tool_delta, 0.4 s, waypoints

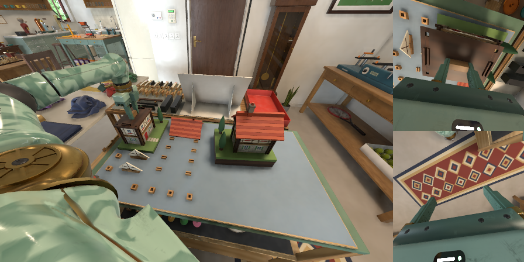R 476 294 -275, 1 100 0, 35 0 94, 110. L -298 356 517, 0 100 0, 15 0 99, 39. Base. Head 39 42. Camera 537, 0 67 74, 100 0 0

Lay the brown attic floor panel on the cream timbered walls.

R500500500 L512513513500500500462
